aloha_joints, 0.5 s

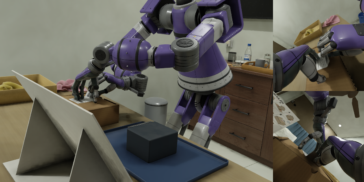R joints 63 28 -95 108 127 98 -88, 491 -63 104, 80 -23 -55, 57 3 82, 6, tips 16 36 125, 20 56 124, 4 58 125, -13 58 122. L joints 86 23 -75 81 77 -55 -20, 531 -34 92, 0 1 -100, -31 95 1, 64, tips 15 -7 124, 21 -85 126, 4 -87 125, -12 -87 121. Torso joints 459. Base. Camera 1024 987 417, -57 -79 -25, -82 57 4
[1.508, 0.399, -1.313, 1.415, 1.351, -0.969, -0.357, 0.66, 0.015, -0.007, 0.124, 0.021, -0.085, 0.126, 0.004, -0.087, 0.125, -0.012, -0.087, 0.121, 1.107, 0.488, -1.664, 1.884, 2.222, 1.704, -1.541, 0.06, 0.016, 0.036, 0.125, 0.020, 0.056, 0.124, 0.004, 0.058, 0.125, -0.013, 0.058, 0.122, 0.459, 0.000, 0.000, 0.000]

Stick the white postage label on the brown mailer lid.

[1.509, 0.392, -1.325, 1.405, 1.337, -0.977, -0.348, 0.68, 0.015, -0.007, 0.124, 0.020, -0.090, 0.126, 0.004, -0.086, 0.126, -0.012, -0.087, 0.121, 1.094, 0.502, -1.669, 1.941, 2.200, 1.735, -1.573, 0.26, 0.015, 0.025, 0.123, 0.020, 0.066, 0.125, 0.004, 0.066, 0.125, -0.013, 0.066, 0.122, 0.459, 0.000, 0.000, 0.000]
